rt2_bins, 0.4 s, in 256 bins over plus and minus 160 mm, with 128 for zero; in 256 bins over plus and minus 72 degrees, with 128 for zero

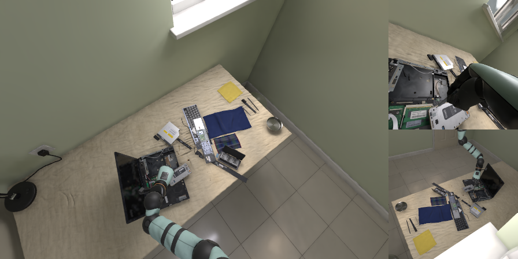R 425 33 878, 9 -9 -99, 67 -73 13, 0, tips 16 39 124, 21 53 125, 5 53 125, -12 43 55, -28 40 51. Base. Camera 246 -34 1778, 31 -22 -93, -59 -81 0

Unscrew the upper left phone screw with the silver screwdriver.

0 126 128 128 128 129 171 255 128 128 128 128 128 128 128 128 128 128 128 128 128 128 128 128 128 128
